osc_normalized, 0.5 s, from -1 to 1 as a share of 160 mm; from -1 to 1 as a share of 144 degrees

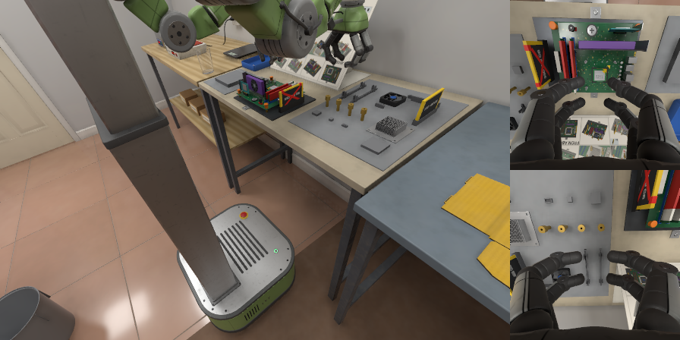R 491 -105 931, 0 1 -100, 2 100 1, 32, tips 18 -24 131, 18 24 131, -18 24 130, -18 -23 130. L 394 124 942, 1 1 -100, 4 100 1, 32, tips 18 25 146, 18 -23 146, -18 -23 146, -18 23 146. Base. Camera -134 -555 1193, 37 65 -66, 80 -58 -13

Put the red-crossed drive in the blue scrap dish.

[0.233, -0.718, 0.016, 0.000, 0.000, 0.004, 0.50, 0.000, 0.000, 0.000, 0.000, 0.000, 0.000, 0.000, 0.000, 0.000, 0.000, 0.000, 0.000, -0.128, -0.601, -0.034, 0.000, 0.000, 0.002, 0.70, 0.000, -0.045, 0.003, 0.000, 0.039, -0.002, 0.000, 0.039, -0.002, 0.000, -0.036, -0.002, 0.000, 0.000, 0.000]
